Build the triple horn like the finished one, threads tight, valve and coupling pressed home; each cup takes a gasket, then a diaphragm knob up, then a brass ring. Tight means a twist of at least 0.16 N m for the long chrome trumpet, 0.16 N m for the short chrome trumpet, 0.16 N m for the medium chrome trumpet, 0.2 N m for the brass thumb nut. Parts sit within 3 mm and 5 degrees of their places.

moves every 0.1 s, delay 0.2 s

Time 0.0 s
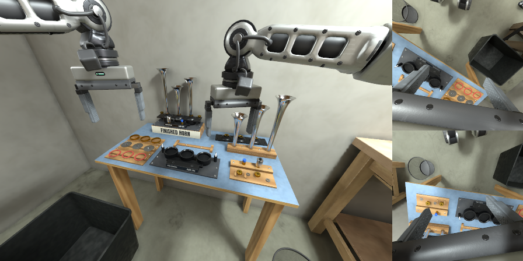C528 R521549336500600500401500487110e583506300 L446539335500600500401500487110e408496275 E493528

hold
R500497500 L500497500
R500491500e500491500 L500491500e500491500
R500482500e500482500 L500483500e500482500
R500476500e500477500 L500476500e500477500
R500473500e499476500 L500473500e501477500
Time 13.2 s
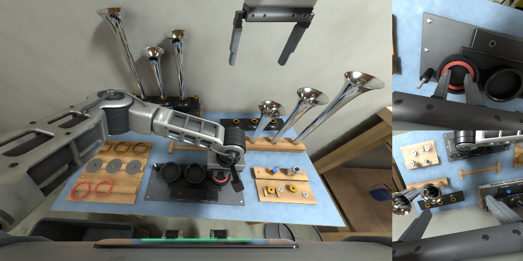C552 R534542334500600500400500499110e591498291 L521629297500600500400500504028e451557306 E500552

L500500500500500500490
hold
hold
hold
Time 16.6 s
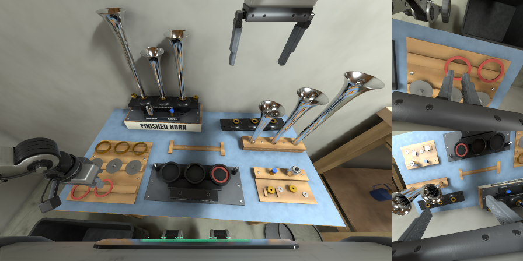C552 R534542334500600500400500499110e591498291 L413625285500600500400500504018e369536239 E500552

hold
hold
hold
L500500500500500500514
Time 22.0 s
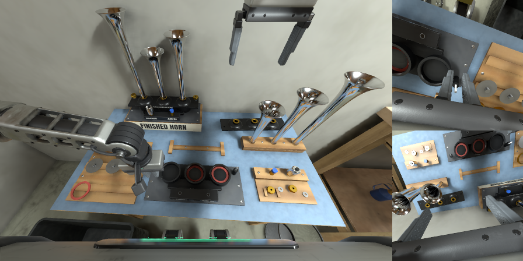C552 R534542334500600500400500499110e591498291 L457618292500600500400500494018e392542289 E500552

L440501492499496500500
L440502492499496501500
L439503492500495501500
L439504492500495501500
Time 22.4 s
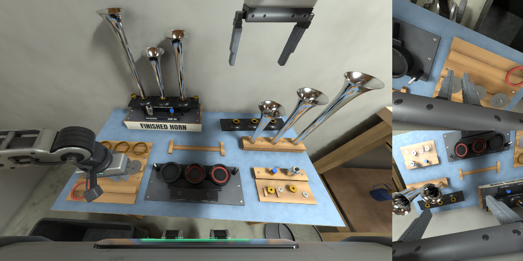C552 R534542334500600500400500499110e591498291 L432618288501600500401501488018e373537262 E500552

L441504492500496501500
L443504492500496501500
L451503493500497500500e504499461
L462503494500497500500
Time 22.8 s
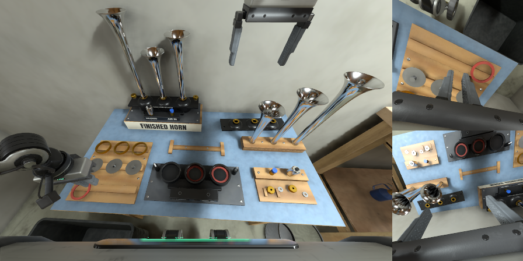C552 R534542334500600500400500499110e591498291 L407620285500600500402500481018e369535234 E500552

L476502497
hold
L498500500
hold
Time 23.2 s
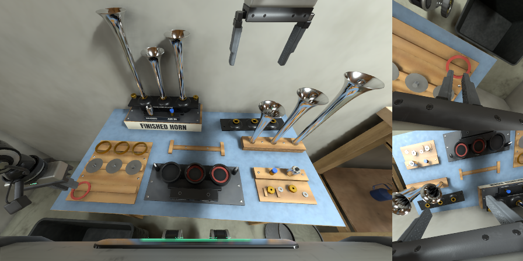C552 R534542334500600500400500499110e591498291 L393621283500600500403500478018e370535222 E500552

hold
L500512500
L500524501
L500530501
L500527500
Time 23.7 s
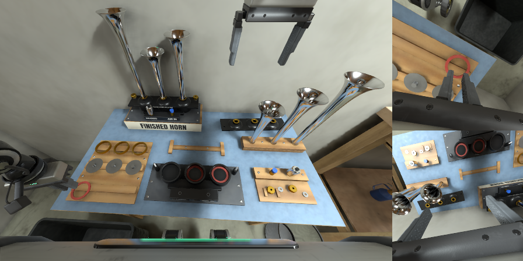C551 R534542334500600500400500499110e591498291 L393622283500600500403500478018e370535223 E500552

L500516500
L500506500
hold
hold
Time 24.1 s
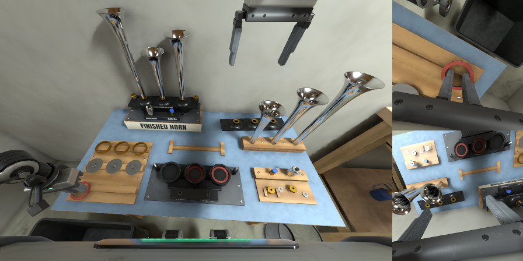C552 R534542334500600500400500499110e591498291 L393633283500600500402500478018e369535230 E500552

L500501500500500500513
hold
hold
hold
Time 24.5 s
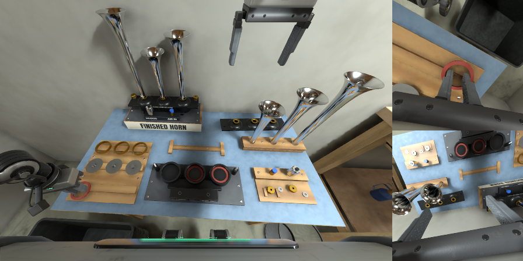C552 R534542334500600500400500499110e591498291 L393633283500600500403500478028e369535230 E500552

L500500500
L503490501
L509480502
L527476505
L546478508
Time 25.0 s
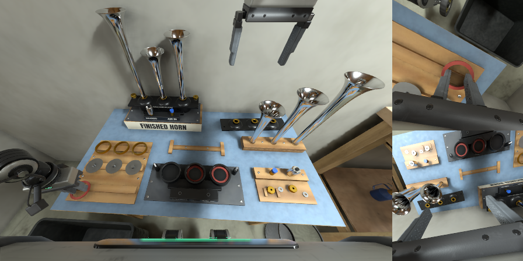C552 R534542334500600500400500499110e591498291 L394630283500600500403500478028e369535229 E500552

L558481511
L561482512
L561485512
L561488512e515502568
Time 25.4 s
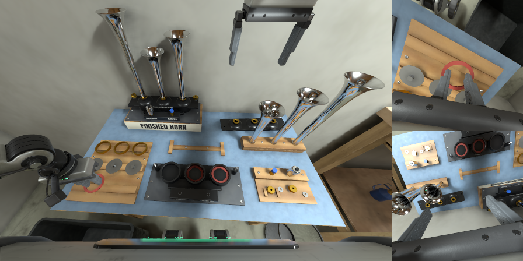C552 R534542334500600500400500499110e591498291 L413621287500600500402500478028e369535236 E500552

L562491512e524503572
L563492512e532503572
L564495511
L563497513
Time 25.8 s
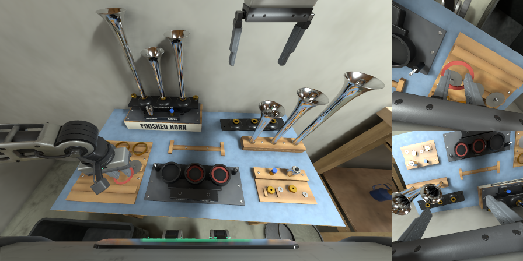C552 R534542334500600500400500499110e591498291 L439616292499600500402500478028e374537264 E500552

L561501512
L557505511
L539514507
L520520503
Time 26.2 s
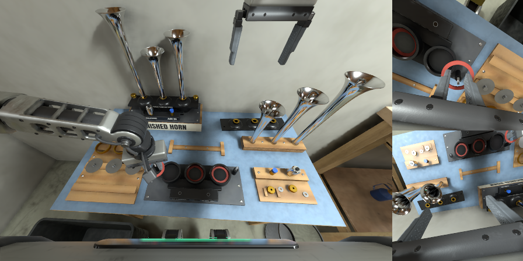C552 R534542334500600500400500499110e591498291 L465615297499600500403499478028e394540291 E500552

L506516501
hold
hold
hold
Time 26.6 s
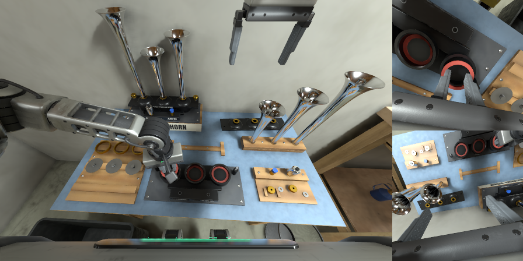C552 R534542334500600500400500499110e591498291 L474622299500600500403500478028e405546298 E500552

L499509500
L499518500
L500521500
L500516500
L500509500
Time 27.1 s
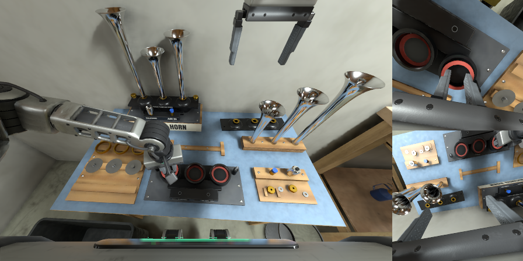C552 R534542334500600500400500499110e591498291 L473625299500600500403500478028e405548298 E500552

hold
hold
L500501500500500500490
hold
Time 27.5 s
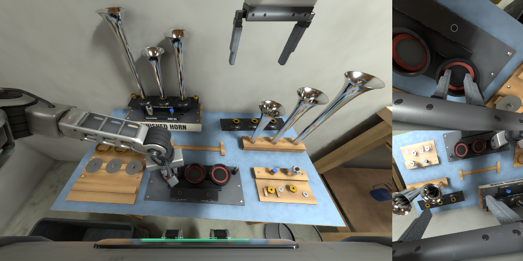C552 R534542334500600500400500499110e591498291 L473629299500600500403500478028e406550298 E500552

hold
hold
L500499500
L500488500
L497475501500500500503
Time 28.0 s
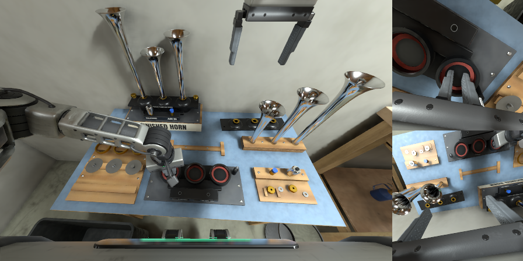C552 R534542334500600500400500499110e591498291 L473629299500600500402500478018e406550298 E500552

L484464502500503500500e481474493
L468462504500506500503e467469482
L452473507500508500500
L442490509499510500500
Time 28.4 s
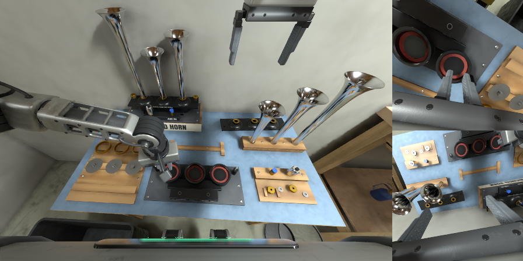C552 R534542334500600500400500499110e591498291 L469618300500600500402500481024e402545296 E500552

L440507510499512500500
L444517511500512501500
L456519509500510501500
L469516507500507501500
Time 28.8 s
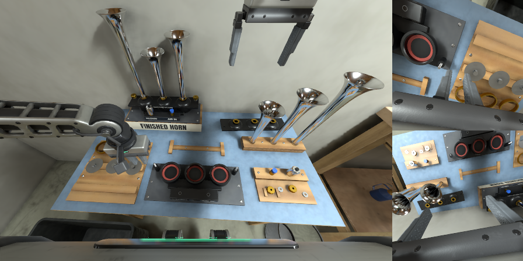C552 R534542334500600500400500499110e591498291 L445616303501600500400501495024e383537280 E500552

L484509504
L495503501500501500500
hold
L500500500
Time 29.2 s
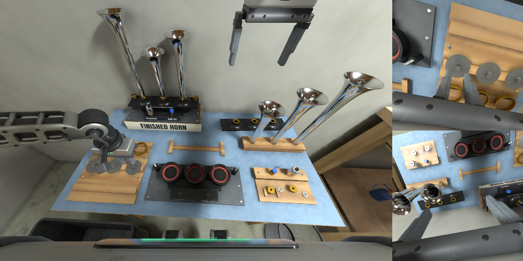C552 R534542334500600500400500499110e591498291 L434621306500600500400500504024e378538271 E500552

L500502500
L500512499
L500523499
L500526500
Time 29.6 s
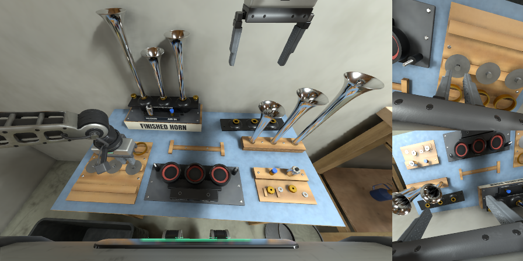C552 R534542334500600500400500499110e591498291 L434622306500600500400500504024e378538271 E500552

L500522500e505507507
L500513499e503502505
hold
hold
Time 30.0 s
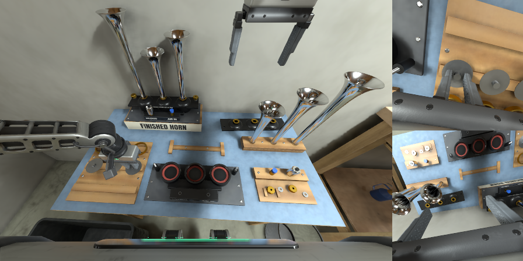C552 R534542334500600500400500499110e591498291 L434632305500600500400500504024e379542273 E500552

hold
L500500500500500500484
hold
hold
hold
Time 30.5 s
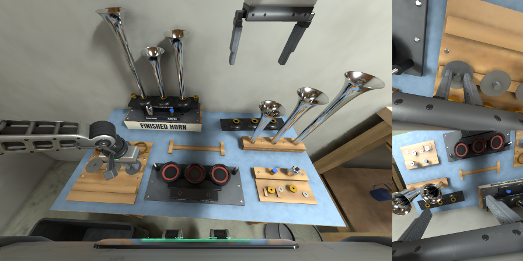C552 R534542334500600500400500499110e591498291 L434632305500600500400500504013e380541274 E500552

L501498500500500500495
L501489500
L503478500
L514467499
L528462498
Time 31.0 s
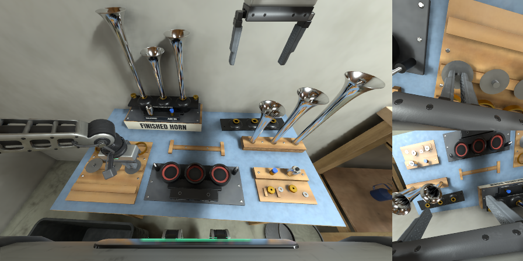C552 R534542334500600500400500499110e591498291 L434629305500600500400500504013e379541274 E500552

L542466496
L552476495
L557487494e539498544
L559494494
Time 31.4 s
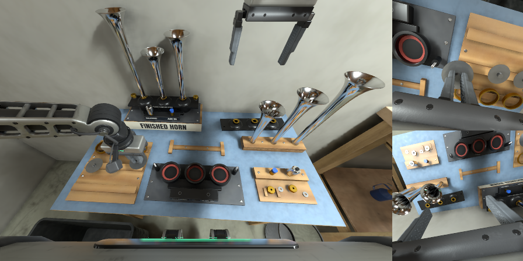C552 R534542334500600500400500499110e591498291 L448615304500600500400500504013e382537278 E500552

L560500494
L560503494
L560506494
L560508494
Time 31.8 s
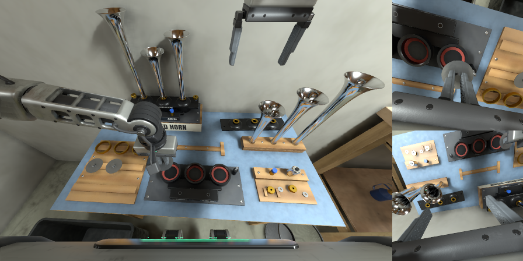C552 R534542334500600500400500499110e591498291 L473613302499600500400499504013e401538297 E500552

L559510493
L558510494
L557511494
L554511494
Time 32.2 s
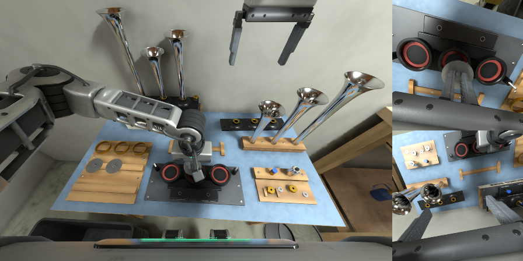C552 R534542334500600500400500499110e591498291 L498617299499600500400499504013e426544307 E500552

L543509495
L530506497
L515503499
hold
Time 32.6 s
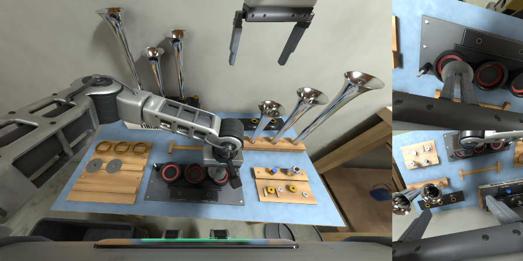C552 R534542334500600500400500499110e591498291 L518621297499600500400499504013e448549308 E500552

hold
hold
hold
L500509500
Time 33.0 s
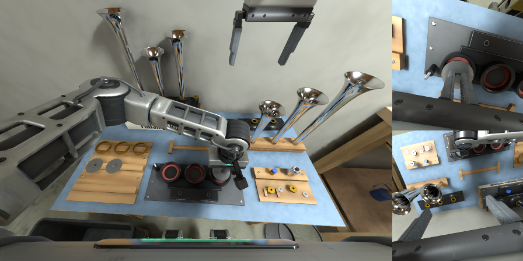C552 R534542334500600500400500499110e591498291 L521621297500600500400500504013e451550308 E500552

L500517500
L500518500
L500514500
L499509500
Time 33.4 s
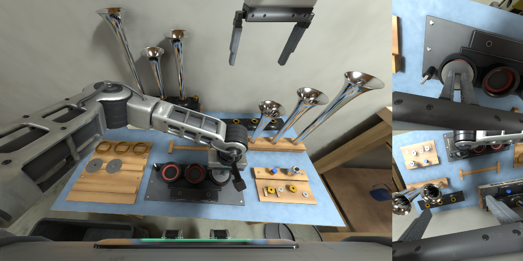C552 R534542334500600500400500499110e591498291 L521626297500600500400500504013e452552307 E500552

hold
hold
L500501500500500500511
hold
hold
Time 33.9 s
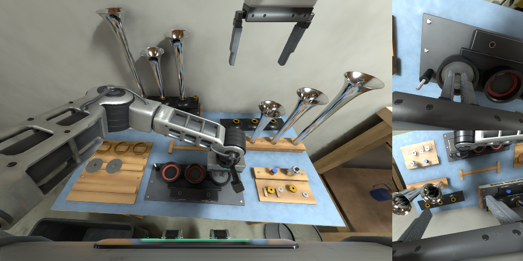C552 R534542334500600500400500499110e591498291 L521629297500600500400500504013e452554307 E500552

hold
L500494501
L500483501
L488476501
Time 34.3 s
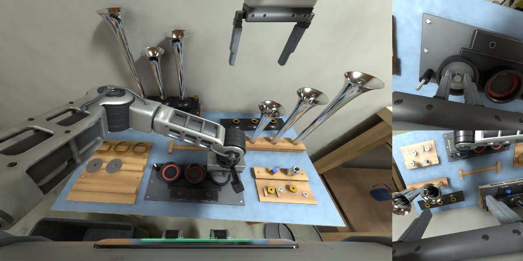C552 R534542334500600500400500499110e591498291 L521629297500600500400500504024e452554306 E500552

L468477503
L450482505
L442487506
L439489506
